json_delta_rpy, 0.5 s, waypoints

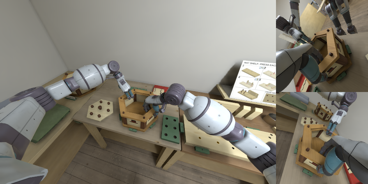R 547 9 150, 0 -4 -100, 55 83 -4, 45, tips 22 25 153, 34 90 155, 9 90 156. L 683 217 145, 25 -16 -95, 64 77 4, 45, tips 22 -25 153, 34 -92 155, 9 -90 155. Base. Head 12 41. Camera 142 17 681, 73 15 -66, 21 -98 0

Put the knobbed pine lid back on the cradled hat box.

{"right": {"position": {"x": -0.8, "y": -1.2, "z": 30.4}, "grip": 0.50, "thumb": {"thumb_x": -0.1, "thumb_y": -6.9, "thumb_z": 0.2}, "index": {"index_x": 0.0, "index_y": 6.8, "index_z": -0.2}, "middle": {"middle_x": 0.0, "middle_y": 7.4, "middle_z": -1.2}}, "left": {"position": {"x": -1.5, "y": 2.9, "z": 34.5}, "rotation": {"roll": 0.0, "pitch": 0.0, "yaw": 1.5}, "grip": 0.50, "thumb": {"thumb_x": 0.0, "thumb_y": 7.0, "thumb_z": 1.0}, "index": {"index_x": -0.2, "index_y": -6.4, "index_z": 0.1}, "middle": {"middle_x": 0.0, "middle_y": -7.9, "middle_z": 0.0}}, "base": {"forward": 0.1, "left": -0.1, "turn_left": 0.0}}
